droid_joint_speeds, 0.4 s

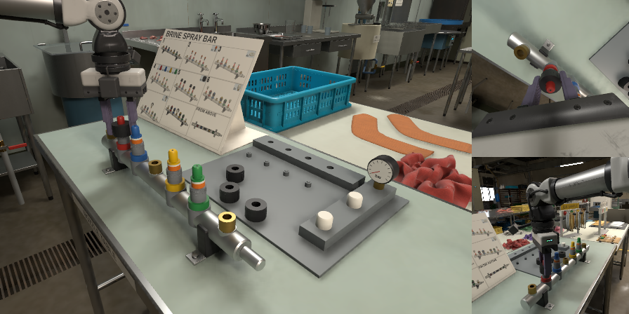R joints -93 100 93 118 82 83 -66, 593 240 107, -1 0 -100, 67 -74 -1, 36. Torso joints 681. Base. Camera 262 -335 351, 70 56 -45, 63 -78 1

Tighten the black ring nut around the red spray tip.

[0.00, -0.08, -0.04, 0.01, 0.06, 0.08, 2.18, 0.78, 0.000, 0.000, 0.000, 0.000]
